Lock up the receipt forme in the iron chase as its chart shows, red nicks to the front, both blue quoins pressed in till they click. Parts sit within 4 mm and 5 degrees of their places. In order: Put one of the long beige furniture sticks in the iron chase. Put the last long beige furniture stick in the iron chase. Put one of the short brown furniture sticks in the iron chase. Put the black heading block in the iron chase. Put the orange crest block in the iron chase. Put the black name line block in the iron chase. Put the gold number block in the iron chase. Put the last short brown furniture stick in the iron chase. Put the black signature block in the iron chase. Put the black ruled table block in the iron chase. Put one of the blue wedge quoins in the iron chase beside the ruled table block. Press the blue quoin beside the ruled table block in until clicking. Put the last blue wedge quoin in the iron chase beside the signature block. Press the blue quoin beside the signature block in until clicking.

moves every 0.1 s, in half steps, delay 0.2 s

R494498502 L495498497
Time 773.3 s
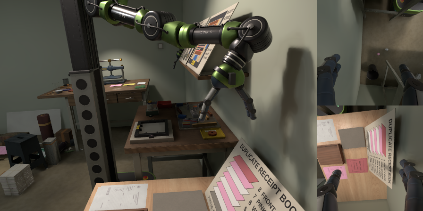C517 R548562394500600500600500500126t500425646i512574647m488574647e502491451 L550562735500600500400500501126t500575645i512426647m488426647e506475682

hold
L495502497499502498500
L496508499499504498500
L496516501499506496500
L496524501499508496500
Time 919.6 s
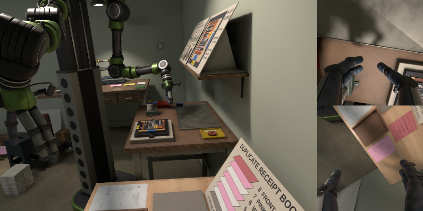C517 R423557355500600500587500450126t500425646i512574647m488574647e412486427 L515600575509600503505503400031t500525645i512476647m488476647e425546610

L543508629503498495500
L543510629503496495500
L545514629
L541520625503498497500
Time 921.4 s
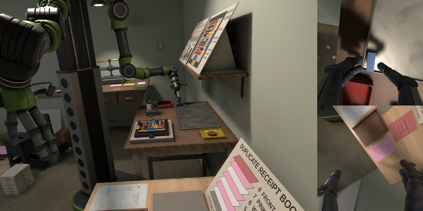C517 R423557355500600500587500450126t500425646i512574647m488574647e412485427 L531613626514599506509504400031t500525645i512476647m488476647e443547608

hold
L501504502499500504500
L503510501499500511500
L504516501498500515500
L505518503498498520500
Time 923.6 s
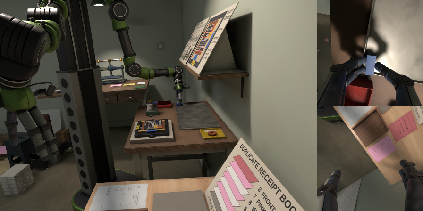C517 R423557355500600500587500450126t500425646i512574647m488574647e412485427 L532617626499600504509504400016t500519646i512485648m488485647e452546611

L498498501499500498500t500486495i500510496m500509496
L493482498500502492500
L485464492498504486500t500489496
L474438479496510480500
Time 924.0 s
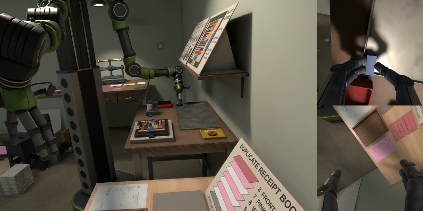C517 R423557355500600500587500450126t500425646i512574647m488574647e412486427 L532617625500600504509504400014t500517645i512486646m488485646e450546611

L467420462495518478500
L459416435495526483500t500489496
L454424414496534493500
L451440396498540501500
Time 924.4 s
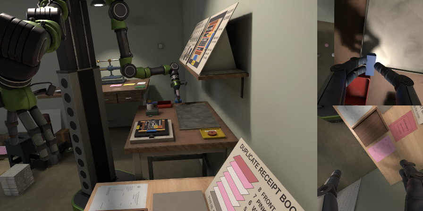C517 R423557355500600500587500450126t500425646i512574647m488574647e412486427 L528606621512599501502501400014t500517645i512486646m488485646e439547606

L448454388499542504500
L446468383500544506500
L444474381498544507500
L441480380498544507500
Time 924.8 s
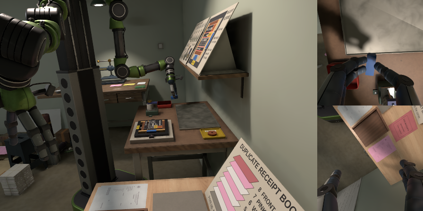C517 R423557355500600500587500450126t500425646i512574647m488574647e412485427 L519596602512599498478501402014t500517645i512486646m488485646e431547605

L440484381500544506500
L438490381500544506500
L434492382499546504500
L432498383497546505500
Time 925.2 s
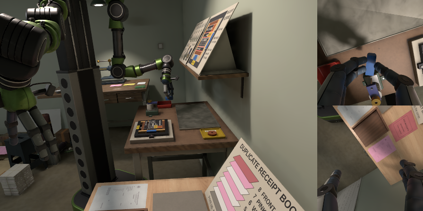C517 R423557355500600500587500450126t500425646i512574647m488574647e412486427 L509592580508600496453500412014t500517645i512486646m488485646e428546608

L429502386497548505500
L427508389499548504500
L428510391499548504500
L427512393497548505500
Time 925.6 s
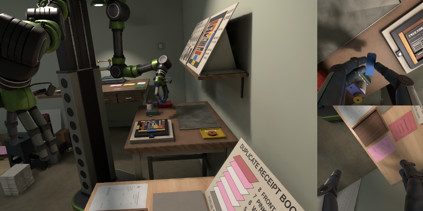C517 R423557355500600500587500450126t500425646i512574647m488574647e412486427 L497592559504600495430499429014t500517645i512486646m488485646e430547611

L427514395497546505500
L427516395497546505500
L430516396497548505500
L433520399499548504500
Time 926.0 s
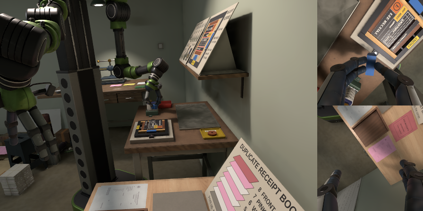C517 R423557355500600500587500450126t500425646i512574647m488574647e412486427 L484594540501600494412498452014t500517645i512486646m488485646e437547609

L437524407499548504500
L446532421502544506500
L457538436504542507500
L472540456504534507500
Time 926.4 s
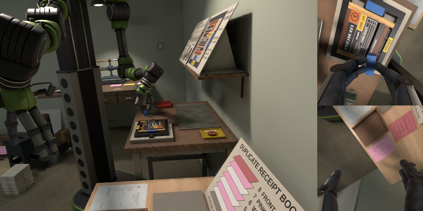C517 R423557355500600500587500450126t500425646i512574647m488574647e412486427 L472598522497600495402496479014t500517645i512486646m488485646e444547599

L485536473504528507500
L493522490504516505500
hold
hold
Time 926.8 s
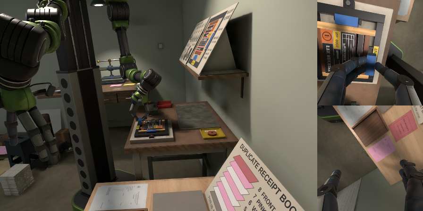C517 R423557355500600500587500450126t500425646i512574647m488574647e412486427 L468605514492600500400492499014t500517645i512486646m488485646e448545590

hold
hold
hold
L500508500500498500500
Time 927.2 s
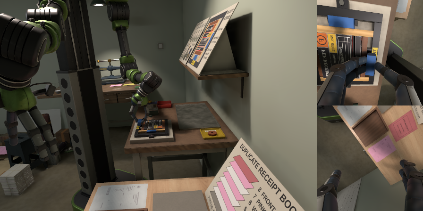C517 R423557355500600500587500450126t500425646i512574647m488574647e412486427 L467606514492600500400492501014t500517645i512486646m488485646e448545590

L500518500500496500500
L498520501
L499514503
L503508503
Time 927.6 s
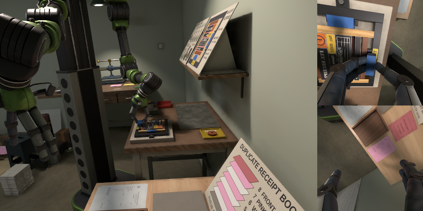C517 R423557355500600500587500450126t500425646i512574647m488574647e412486427 L467608514492600501400492499014t500517645i512486646m488485646e448545590

L509502503497500499500
L511500503497500490500
L511500503493500483500
L506500505485498479500
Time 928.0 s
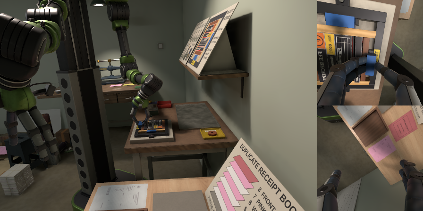C517 R423557355500600500587500450126t500425646i512574647m488574647e412486427 L469609514493600500400493499014t500517645i512486646m488485646e448545590

L502500508480498483500
L499498511482500489500
L499498511490500495500
L498500507501500497500
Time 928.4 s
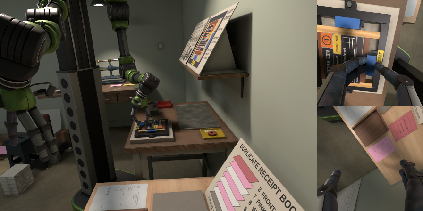C517 R423557355500600500587500450126t500425646i512574647m488574647e412486427 L470609514503599490400503498014t500517645i512486646m488485646e444546596

L499502503508500500500
L498502501515500500500
L497504499517500501500
L497502499513500500500
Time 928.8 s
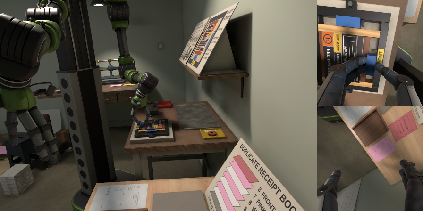C517 R423557355500600500587500450126t500425646i512574647m488574647e412486427 L470610515504600493400504498014t500517645i512486646m488485646e445546596

L497500499508500500500
hold
hold
hold
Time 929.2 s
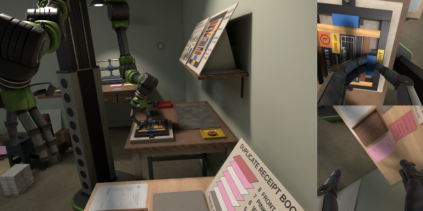C517 R423557355500600500587500450126t500425646i512574647m488574647e412486427 L469610514504600500400504499014t500517645i512486646m488485646e446546592

hold
hold
L497498503
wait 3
Lt500492497i500507498m500507498
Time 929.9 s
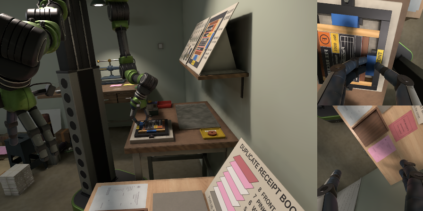C517 R423557355500600500587500450126t500425646i512574647m488574647e412486427 L469610514504600500400504499014t500517645i512486646m488485646e446546593

Lt500497499i500503499m500502499
Lt500501500i500499500m500499500
L499498503t500502500i500498500m500498500
Lt500502500i500498500m500498500
hold
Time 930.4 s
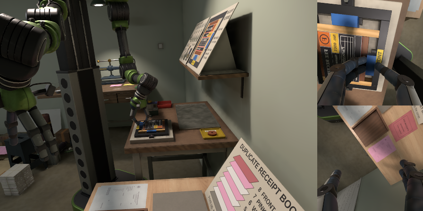C517 R423557355500600500587500450126t500425646i512574647m488574647e412486427 L469610514504600500400504499018t500519645i512484647m488484646e446546593

Li500497500m500498500
Lm500498500
L499498503
L499492503t500501501
